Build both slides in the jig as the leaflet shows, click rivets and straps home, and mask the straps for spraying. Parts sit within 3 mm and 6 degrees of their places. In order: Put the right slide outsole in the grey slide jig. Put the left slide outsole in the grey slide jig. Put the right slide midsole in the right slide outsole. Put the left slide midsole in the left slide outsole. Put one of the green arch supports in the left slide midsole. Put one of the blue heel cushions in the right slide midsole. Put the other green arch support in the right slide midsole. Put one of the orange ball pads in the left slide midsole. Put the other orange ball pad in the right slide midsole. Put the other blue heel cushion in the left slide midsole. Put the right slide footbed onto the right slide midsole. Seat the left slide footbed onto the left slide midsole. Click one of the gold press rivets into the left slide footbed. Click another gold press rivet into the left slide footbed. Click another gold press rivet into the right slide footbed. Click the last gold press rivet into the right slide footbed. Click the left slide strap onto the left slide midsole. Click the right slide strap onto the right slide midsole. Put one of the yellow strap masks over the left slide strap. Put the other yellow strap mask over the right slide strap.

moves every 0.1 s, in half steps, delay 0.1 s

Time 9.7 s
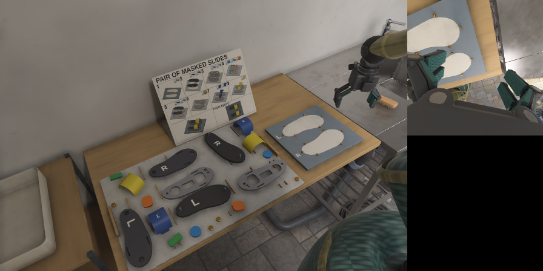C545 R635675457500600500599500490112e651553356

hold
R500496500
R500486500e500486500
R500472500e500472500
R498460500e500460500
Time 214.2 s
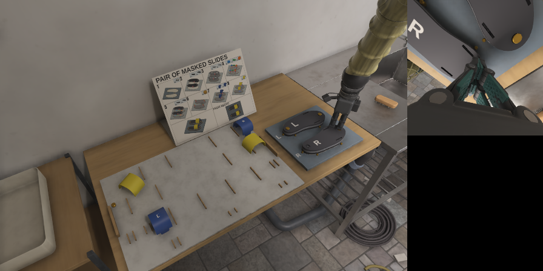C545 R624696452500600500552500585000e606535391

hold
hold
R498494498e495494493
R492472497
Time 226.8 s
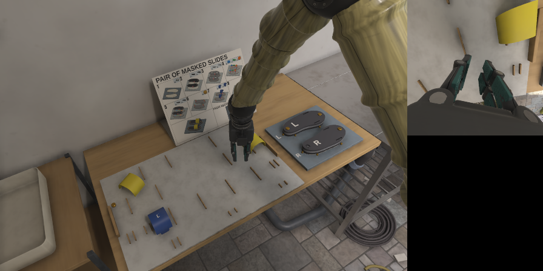C545 R519689412501600500600499498028e546529354

R372492462
R372492462
R374494463
R372492462
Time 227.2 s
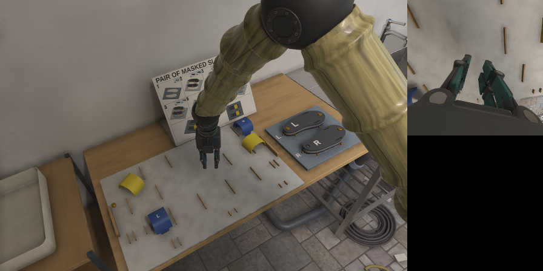C545 R491688404501600500600499498028e531534343

R374492463
R372492462
R372494462
R372494462
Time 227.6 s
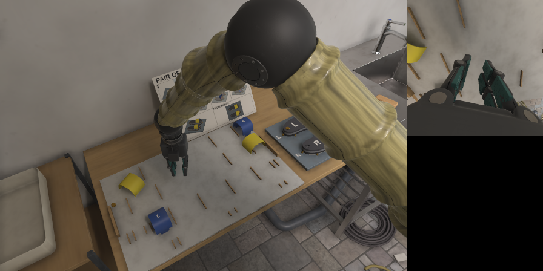C545 R464687396501600500600499498028e518542332

R374494463
R374492465
R372492462
R374494463
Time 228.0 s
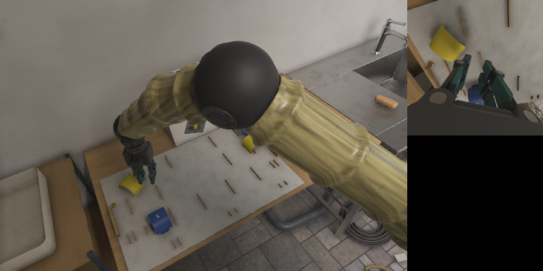C545 R436686387501600500600499498028e507553325

R388498467
R405504473
R432516484
R463528492
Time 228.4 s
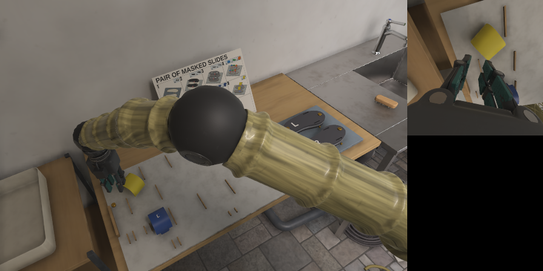C545 R412686380501600500600499498028e498567322

R486528498
R496518499
R500512500
R502508500e495508493
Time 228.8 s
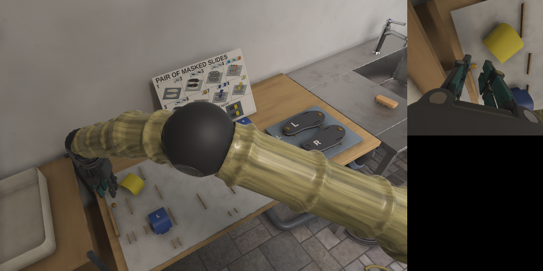C545 R406691378500600500600500498028e495574322

R502506500e495506491
R500502500e498502498
R500500500e500500502
hold
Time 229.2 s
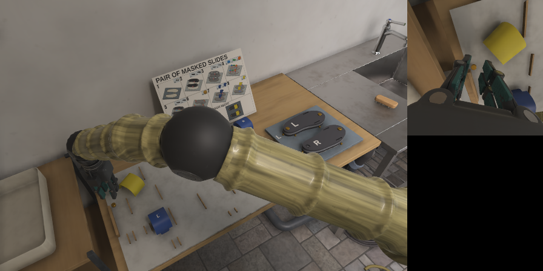C545 R406692378500600500600500498028e494575321

hold
hold
R502514500
R504532501
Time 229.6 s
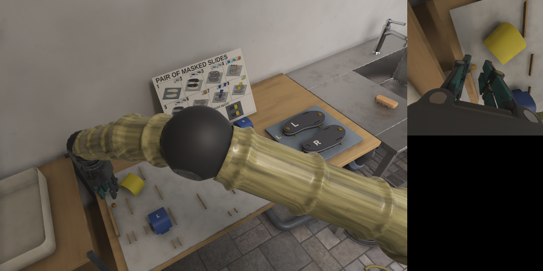C545 R406693379500600500600500498028e494575322

R504544499
R500546498
R500536500
R500528500
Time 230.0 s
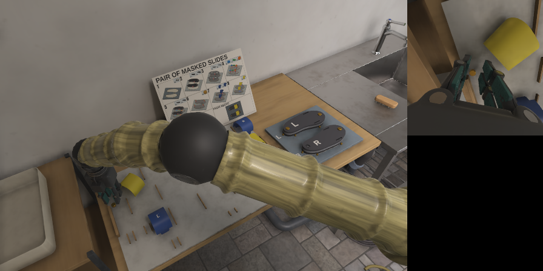C545 R407702378500600499600500498028e493579323

R500516500
R500508498
hold
hold
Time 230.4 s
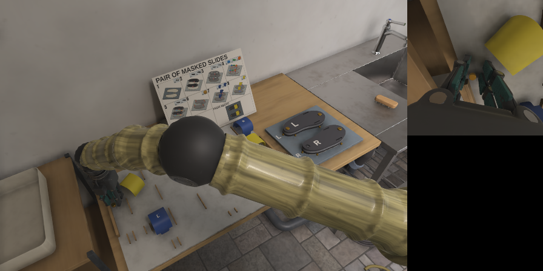C545 R407705378500600500600500498028e492582323

hold
hold
R500498500500500500483
hold
hold
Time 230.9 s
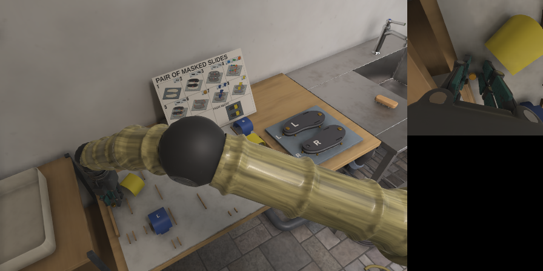C545 R407705378500600500600500498023e492581323

hold
R500488500
R502464500
R504438501
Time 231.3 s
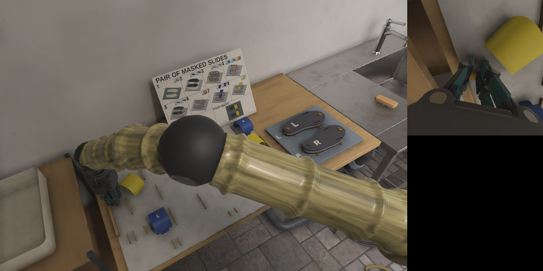C545 R407702379500600500600500498015e493579323

R508420499
R523420506
R551436514
R581456525
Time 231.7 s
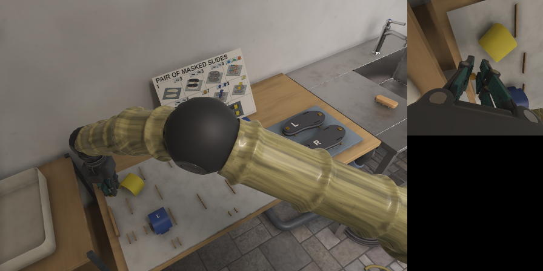C545 R411688380500600500600500498015e496570321

R606474532
R620490536500500498500
R624498537
R626502537
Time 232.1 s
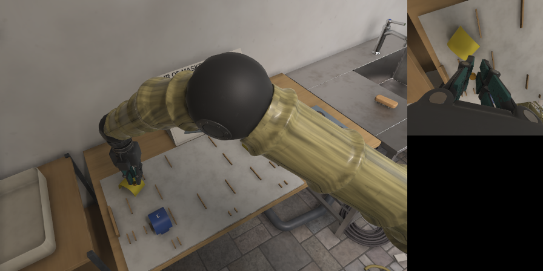C545 R434683387499600500600501498015e506554323

R624500537
R624500537e549452526
R624500535e548456530
R626502537e553458536
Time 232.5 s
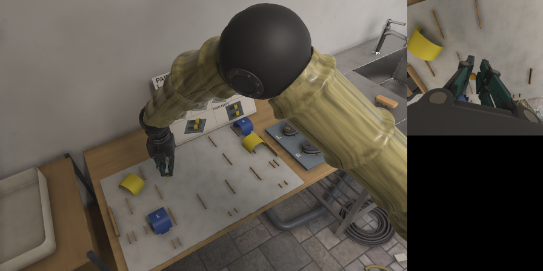C545 R464683395500600500600500498015e520540331

R626502537e556462541
R624502537e556466541
R622500539e558468543
R622500537e560470544
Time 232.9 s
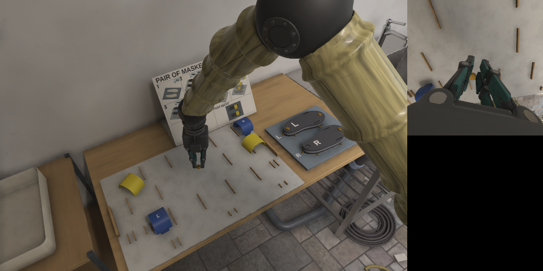C545 R491683404500600500600500498015e534531341

R624502537e562474544
R624502537e564476544
R624500537e566478546
R624500537e568480545
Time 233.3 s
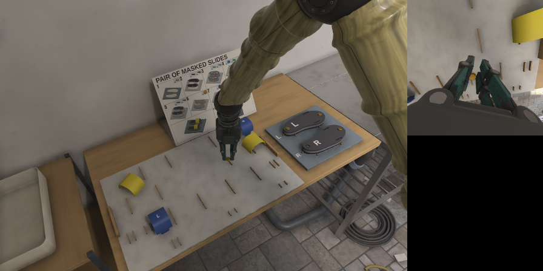C545 R518684411500600500600500498015e548526351

R624500537e570484545
R624502537e570486543
R622502537e571488541
R622500539e573492539
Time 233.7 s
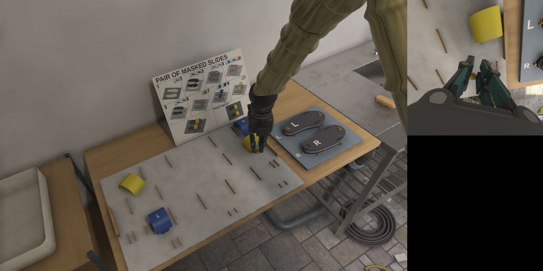C545 R541684418499600500600501498015e561523359

R624500537e573494535
R624500537e574496534
R624500537e574498532
R618502538
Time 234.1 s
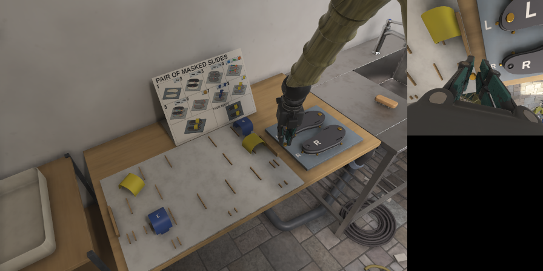C545 R568684426500600500600500498015e579521368

R604506532
R579514526
R550524518
R525528508
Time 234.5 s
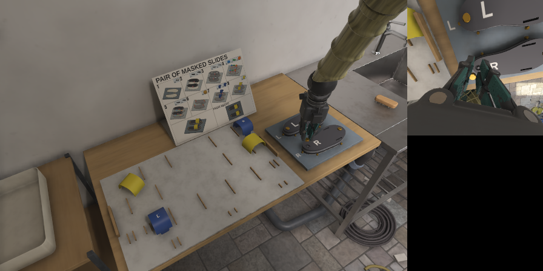C545 R589687433500600500600500498015e595523376

R508522503
R500512500
R500506498
R500506498
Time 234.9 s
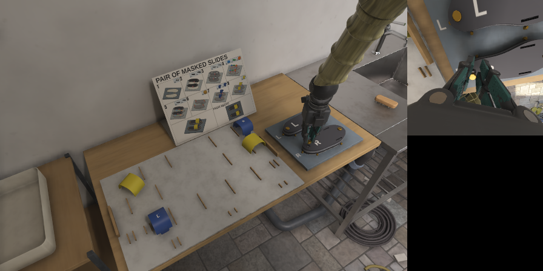C545 R590691433501600500600499498015e595525379

R500506500
R498504500
hold
hold
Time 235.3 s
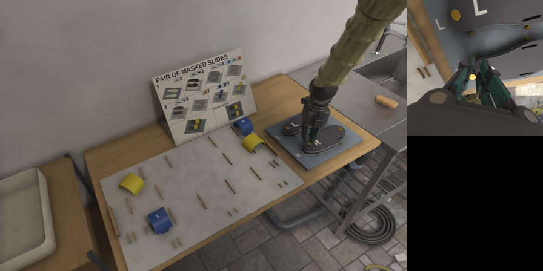C545 R590692433500600500600500498015e595526380

R500500498
hold
R500500500
hold
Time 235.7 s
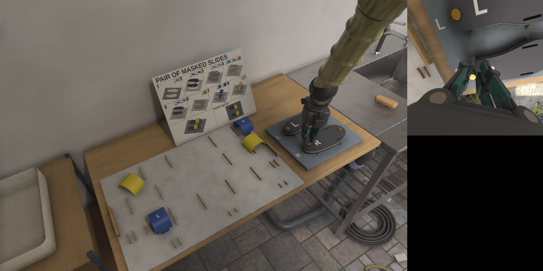C545 R590692433500600500600500498015e595526380

hold
R498506500
R498514500
R500516500
R500510500
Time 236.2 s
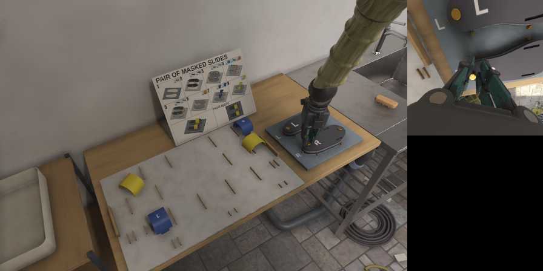C545 R590694433500600500600500498015e594527381

R500504498
R500502498
hold
R500502500500500500510
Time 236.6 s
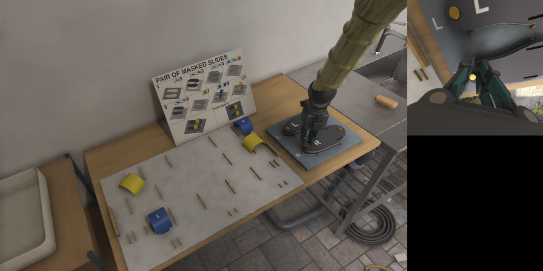C545 R590696433500600500600500498015e594529382

R500500498500500500505
hold
hold
hold
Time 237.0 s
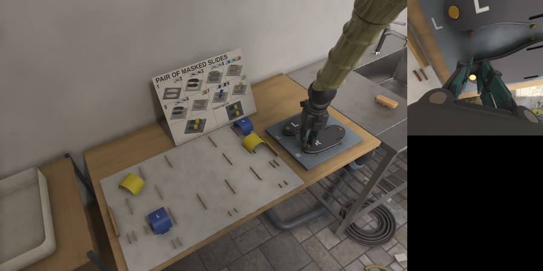C545 R590696433500600500600500498020e594529382

hold
R498492498
R498486498500500500480
hold
R500498498
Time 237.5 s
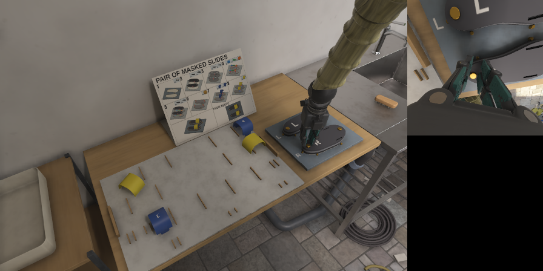C545 R590695433500600500600500498020e594528381

R500510498
R500516498
R500516498
R500516500
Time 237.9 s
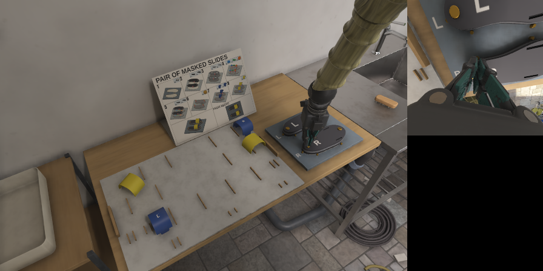C545 R590696433500600500600500498000e594528382

R500516500
hold
hold
R498494498
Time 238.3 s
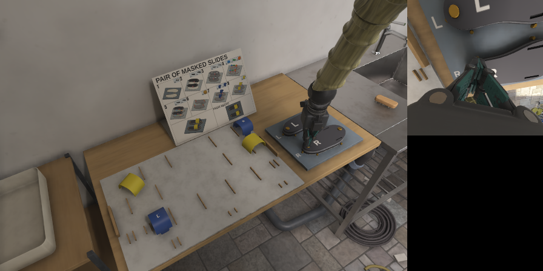C545 R590696433500600499600500498000e594529383

R491472495
R470456481
R447454466500494500540
R418468451500484500540
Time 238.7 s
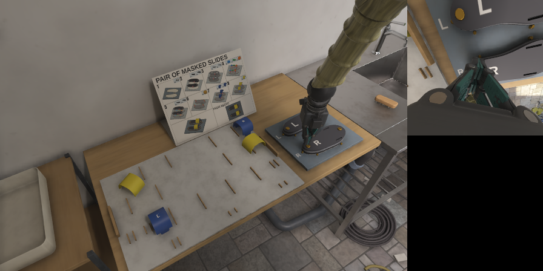C545 R587692432500600500600500498000e593525378

R398482442500474500540
R390494439500460500540
R390496439500450500540
R389494434500442502531
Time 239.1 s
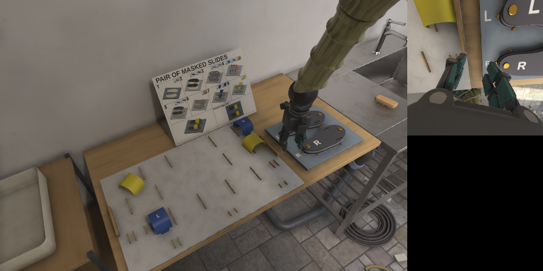C545 R567687420501600500599499517054e582521368

R389492434500440502500
R388492436500438502500
R388494438500438502500
R388494438498438502500
